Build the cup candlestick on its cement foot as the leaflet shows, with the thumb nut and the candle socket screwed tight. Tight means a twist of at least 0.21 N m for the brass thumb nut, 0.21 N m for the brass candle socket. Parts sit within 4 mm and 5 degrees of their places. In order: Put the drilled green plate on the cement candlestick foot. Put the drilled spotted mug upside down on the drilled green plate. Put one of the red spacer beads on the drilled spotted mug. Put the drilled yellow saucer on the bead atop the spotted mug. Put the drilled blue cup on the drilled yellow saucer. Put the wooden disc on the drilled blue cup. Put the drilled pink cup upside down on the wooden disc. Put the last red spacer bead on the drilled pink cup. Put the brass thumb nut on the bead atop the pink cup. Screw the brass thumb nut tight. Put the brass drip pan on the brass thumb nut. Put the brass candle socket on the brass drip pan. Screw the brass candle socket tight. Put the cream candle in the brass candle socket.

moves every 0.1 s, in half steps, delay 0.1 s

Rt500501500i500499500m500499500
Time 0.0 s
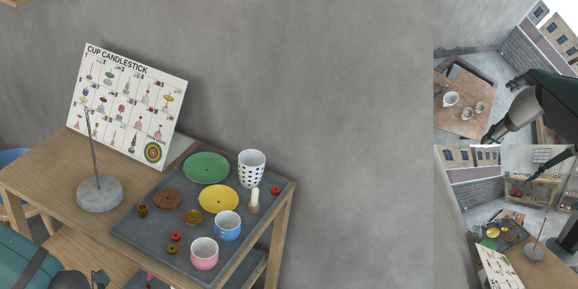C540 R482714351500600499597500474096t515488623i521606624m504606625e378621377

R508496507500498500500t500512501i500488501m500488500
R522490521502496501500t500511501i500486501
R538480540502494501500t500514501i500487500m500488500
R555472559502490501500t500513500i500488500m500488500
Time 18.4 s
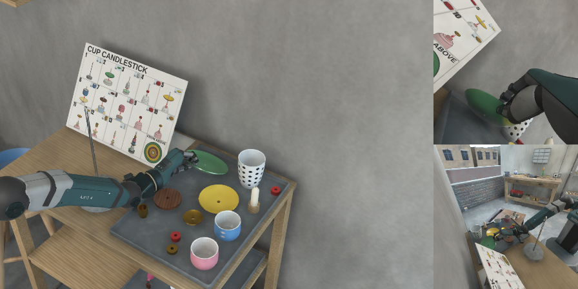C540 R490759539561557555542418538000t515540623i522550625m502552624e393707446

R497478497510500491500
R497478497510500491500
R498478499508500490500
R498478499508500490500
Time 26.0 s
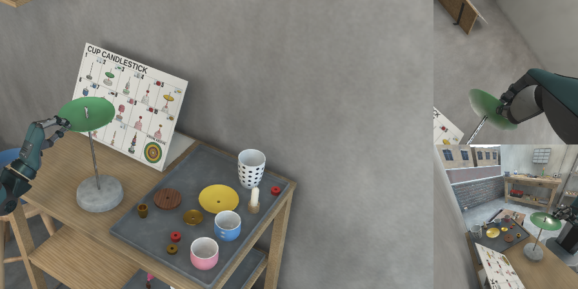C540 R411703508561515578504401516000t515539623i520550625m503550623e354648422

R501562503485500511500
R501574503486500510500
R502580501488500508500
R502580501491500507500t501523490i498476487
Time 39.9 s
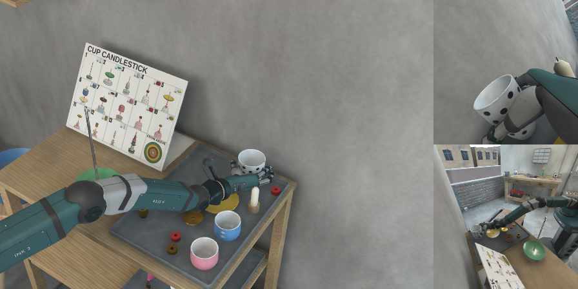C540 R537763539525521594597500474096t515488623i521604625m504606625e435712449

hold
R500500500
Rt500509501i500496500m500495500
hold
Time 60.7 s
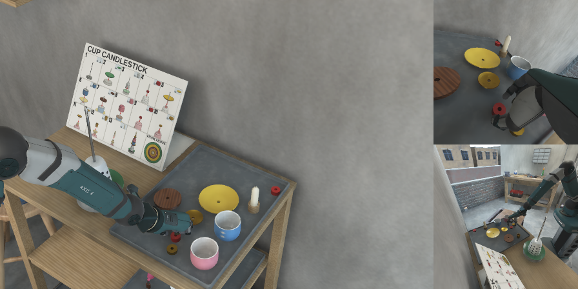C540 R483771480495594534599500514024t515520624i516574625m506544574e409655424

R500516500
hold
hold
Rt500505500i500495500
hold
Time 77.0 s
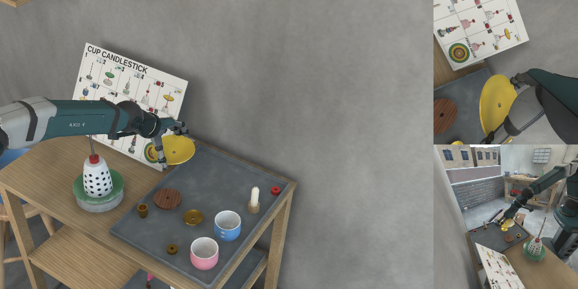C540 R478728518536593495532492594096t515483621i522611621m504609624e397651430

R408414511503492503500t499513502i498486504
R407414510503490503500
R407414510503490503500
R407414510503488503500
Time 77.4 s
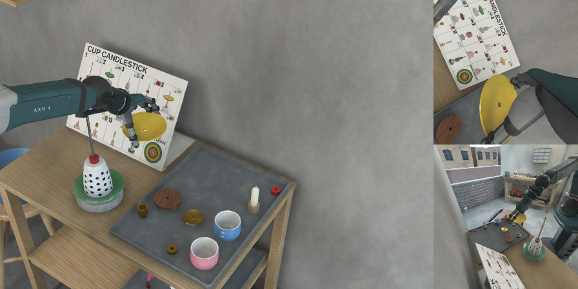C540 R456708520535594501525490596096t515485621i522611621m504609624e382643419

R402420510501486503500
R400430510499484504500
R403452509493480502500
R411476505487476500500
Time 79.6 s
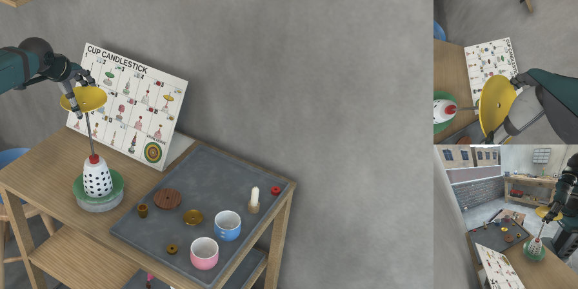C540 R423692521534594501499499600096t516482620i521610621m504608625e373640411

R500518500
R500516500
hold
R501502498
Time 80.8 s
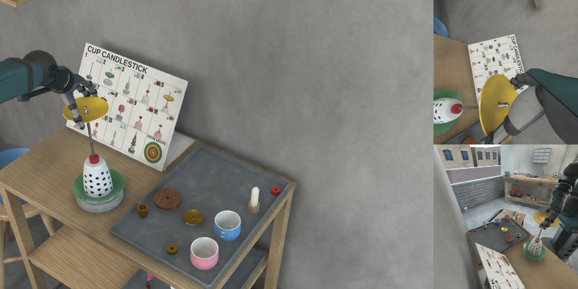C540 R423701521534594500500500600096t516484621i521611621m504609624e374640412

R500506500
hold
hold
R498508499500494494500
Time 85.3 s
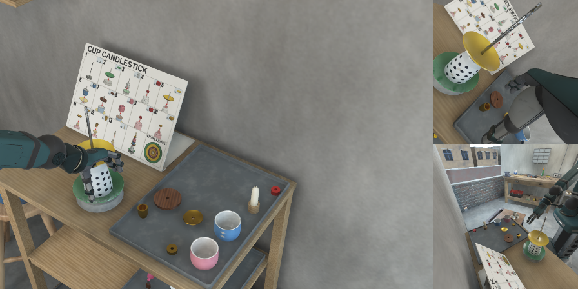C540 R439733486521598501546489588095t515491624i521601625m504601625e369639400

R596522459517550517500
R603524464517550517500
R610526468519550518500
R620528476520548516500
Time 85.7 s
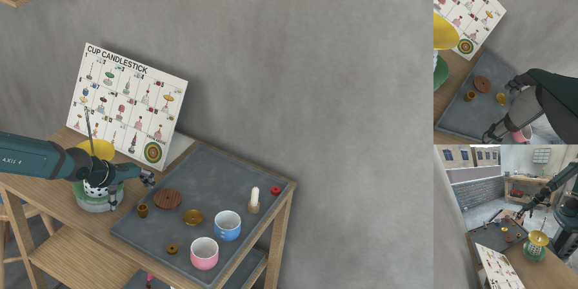C540 R457737479509599507576489565092t515493624i521601625m504600625e377640406

R627530485519546513500
R632530496519542513500
R630530506517536511500
R630530512515532510500
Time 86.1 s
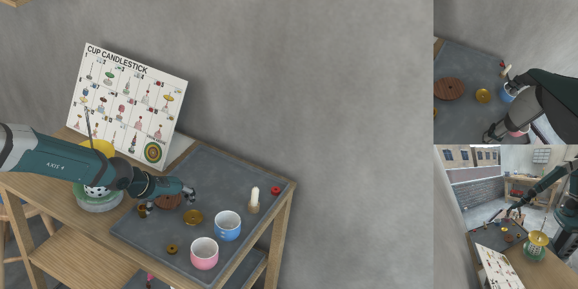C540 R482743478500598519593493535092t515494625i521601625m504600625e394645415

R627530515515530510500
R614526515514526507500
R598522513513522505500
R574516508509516503500
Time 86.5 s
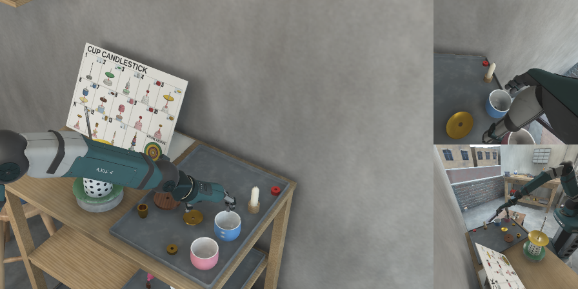C540 R507748483497596529599498514092t515494625i521601625m504600625e413656423

R551514506507512503500
R526508503
hold
hold
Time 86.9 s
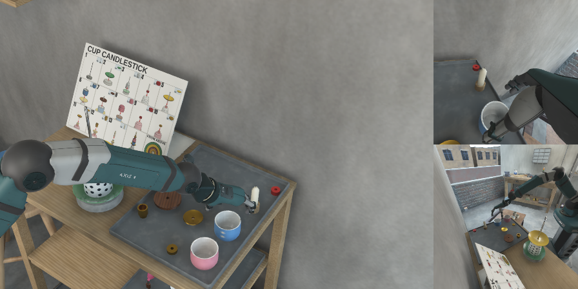C540 R518751485497594534600501505092t515494625i521601625m504600625e421663426

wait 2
R501500498
hold
R501500498
R501500498
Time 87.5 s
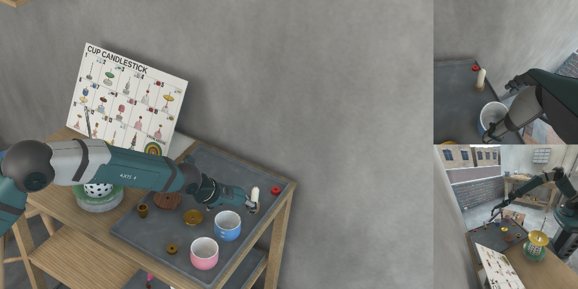C540 R518751485498594534600500505092t515494625i521601625m504600625e421663426

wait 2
R500520500
R500542500
R500554500
R500550500
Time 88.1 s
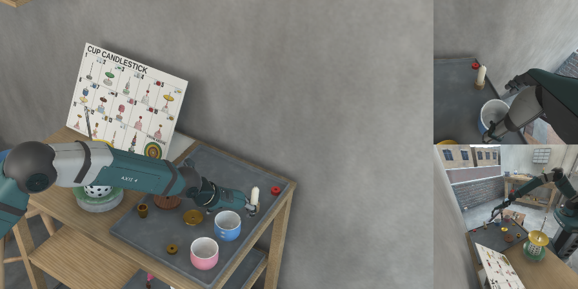C540 R518757485498594534600500505092t515494625i521601625m504600625e423666427

R500544500
R500538500
R501524498
hold
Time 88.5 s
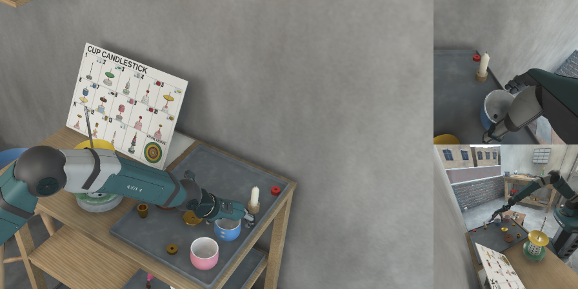C540 R518766485498594534600500505092t515494625i521601625m504600625e425669428

hold
Rt500504500i500493500m500495500
hold
Rt500504500i500494500m500495500
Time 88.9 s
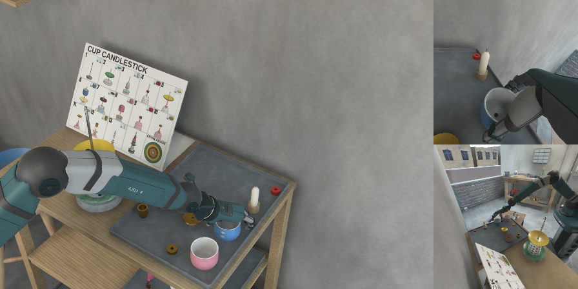C540 R518766485498594534600500505086t515496625i521596625m504598625e426669428

Rt500503499i500494500m500495500
Rt500504499i500494500m500495500
Rt500504500i500494500m500495500
Rt500506500i500494500m500495500
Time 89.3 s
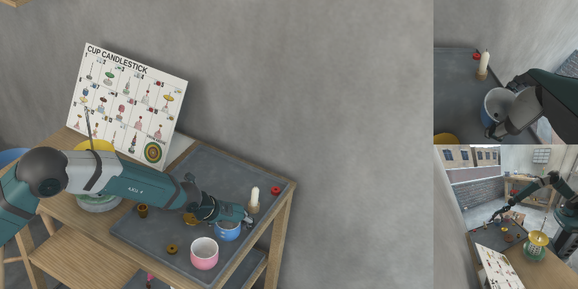C540 R518766485498594534600500505074t516501624i521589625m504592625e426669428

Rt500507500i500494500m500495500
Rt500502500i500499500m500495500
Rt499500500m500495500
Rm500495500
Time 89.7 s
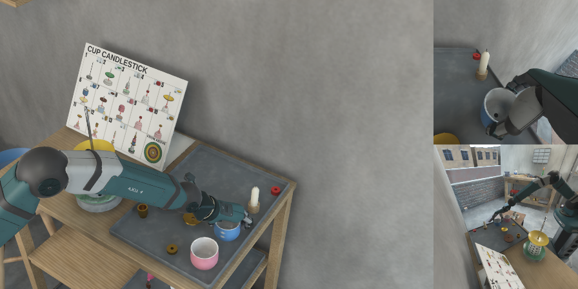C540 R518766485498594534600500505068t515503624i521587625m504585625e426669428

Rt500507501i500496501m500499500
Rt501518500i500489500m500497500
Rt501528498i499484499m500494499
Rt502530497i499482498m500491498
R500500500
Ri499481498
Rm500491499
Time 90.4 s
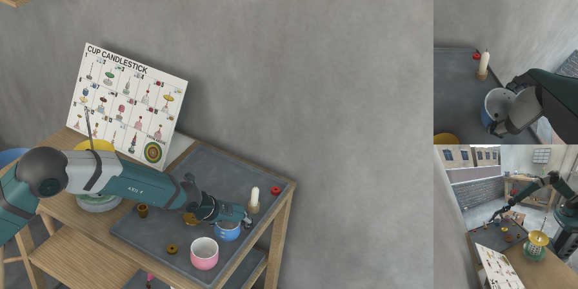C540 R518766485498594534600500505064t515506625i521585625m504585625e426669428

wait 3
R500476500
R498450499
R492424504
R480414508500498500500
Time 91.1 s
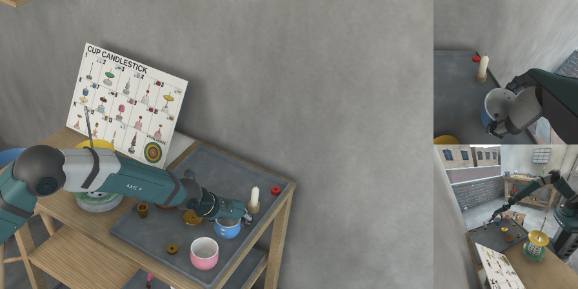C540 R518761485498594534600500505064t515506625i521585625m504584625e424667427

R460410517500494500500
R440412524499490502500
R424410532499488502500
R416408535499486502500
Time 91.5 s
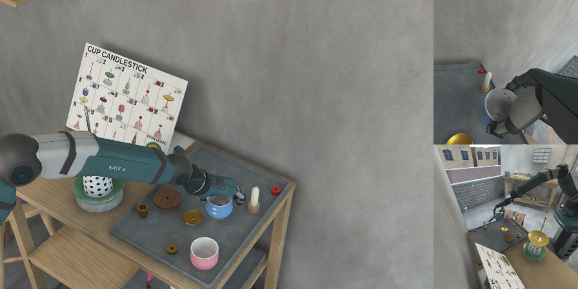C540 R510743488497594534600500509064t515506625i521585625m504584625e414658424

R411406537500486500500
R409406539499486502500
R408406540499484502500
R408406540499484502500
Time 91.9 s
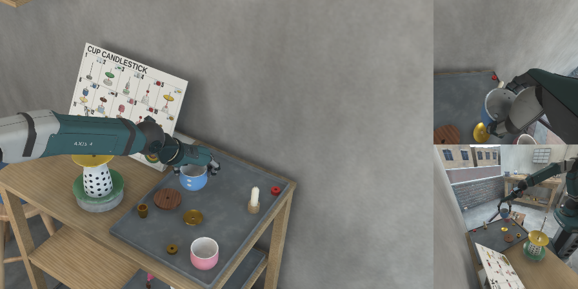C540 R492723494494594533598500518064t515506625i521585625m504584625e399648420

R408406540499484502500
R408406540499484502500
R407406542499482502500
R405408543499480502500
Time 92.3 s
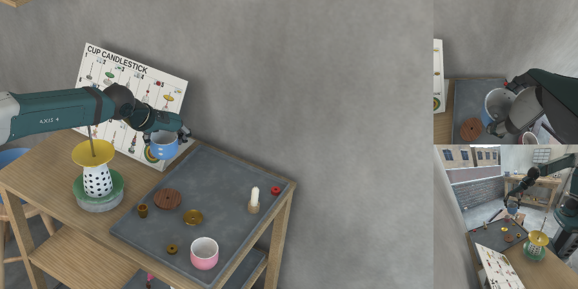C540 R473704501489594532596501529064t515506625i521585625m504584625e387643415

R400416546500480500500
R391428547499478502500
R386446549499476502500t501528497m501491499
R382462552500474500500
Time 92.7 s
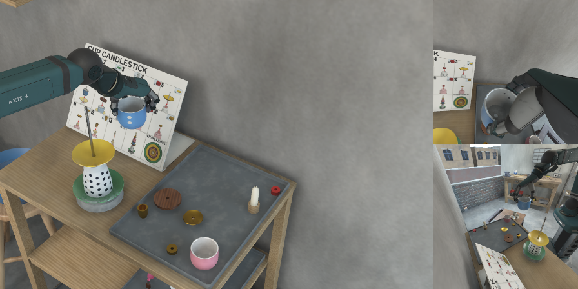C540 R452686509485594530590501543064t515506625i521585625m504584625e379641411

R387478550500476500500
R401490542499480502500
R424500533499484502500
R446504525502488501500
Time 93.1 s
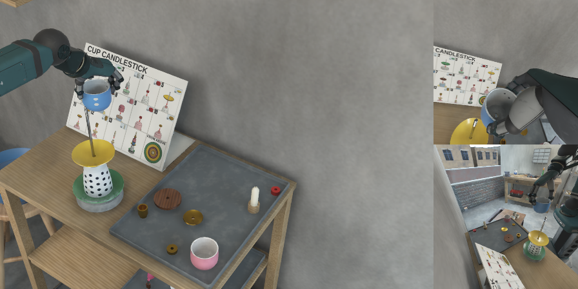C540 R430681518480594526582501557064t515506625i521585625m504585625e374640409

R469502514502494501500
R487500506
hold
hold
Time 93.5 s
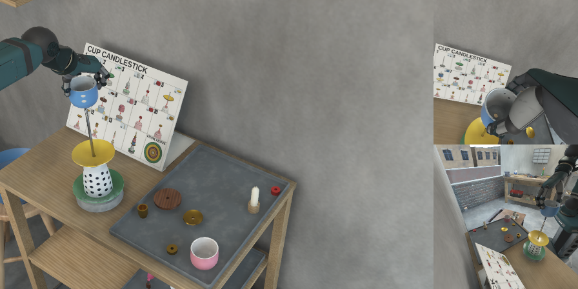C540 R423682521478594526579501562064t515506625i521585625m504585625e373640408

R497500501
hold
R499500502
R499500502
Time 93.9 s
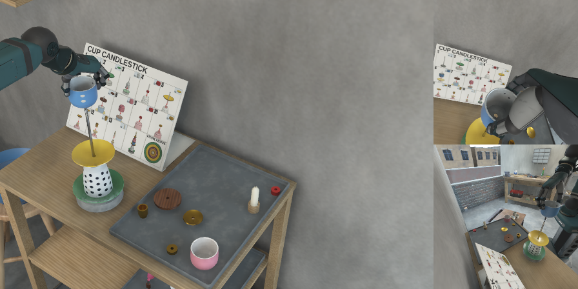C540 R423682521478594526579501562064t515506625i521585625m504585625e373640409

hold
hold
R500506500499500502500
R503514499499502502500
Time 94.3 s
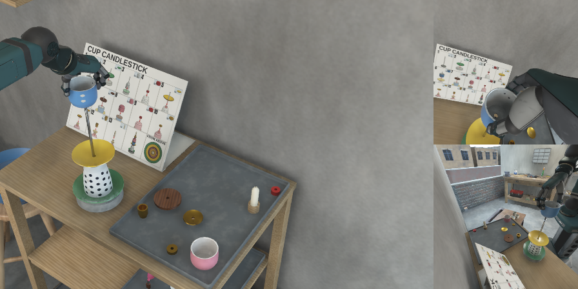C540 R423682521478594526579502562064t515506625i521585625m504585625e373640409

R503518499
R501516498
R501516498
R500514500
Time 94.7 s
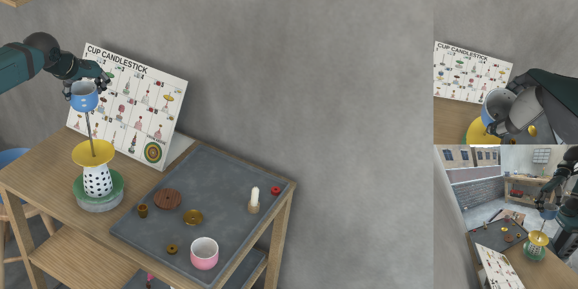C540 R423686521478594525579502561064t515506625i521585625m504585625e373640409

R500508500
hold
hold
hold
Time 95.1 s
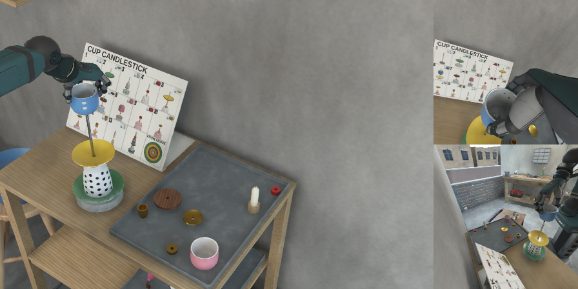C540 R423687521478594525579502561064t515506625i521585625m504585625e373640409

hold
hold
R501498498
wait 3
R500514500
R500530500
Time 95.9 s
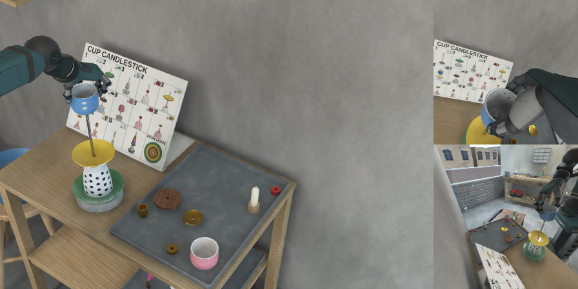C540 R423688521478594525579502561064t515506625i521585625m504585625e373640409

R500540500
R500544500
R500556500
R500574500
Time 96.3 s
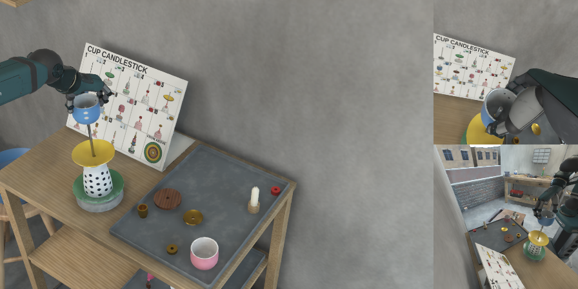C540 R423697521478594525579502561064t515506625i521585625m504585625e373640409

R501588498t503528497
R501592498
R501590498
R500584500
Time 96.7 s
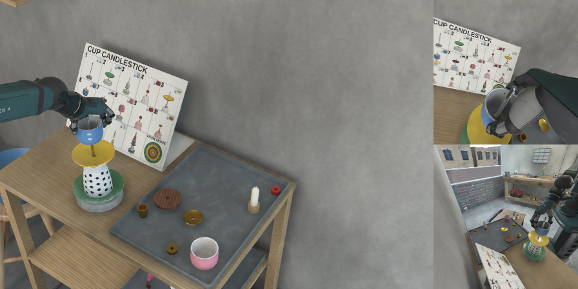C540 R423718521478594525579502561064t516506625i521585625m504584625e375641413

R500564500
R501542498
R501520498
hold
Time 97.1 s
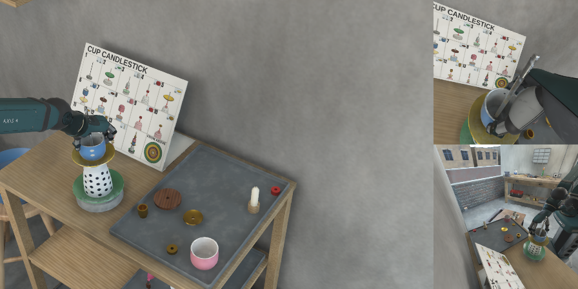C540 R423727521478594525579502561064t516506625i521585625m504584625e377641416

hold
Rt500514499i499491499m500496499
Rt499500500i500499500m500499500
Rt500498500i500502500m500502500
Rt500496500i500504500m500504500
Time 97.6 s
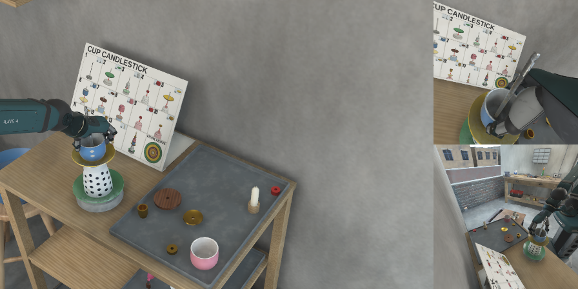C540 R423728521478594526579502561066t516504624i521586625m504585625e377641416

Rt500491500i500512500m500513500
Rt500487499i500512500m500515500
Rt499493500i500510500m500511500
Ri500504500m500504500
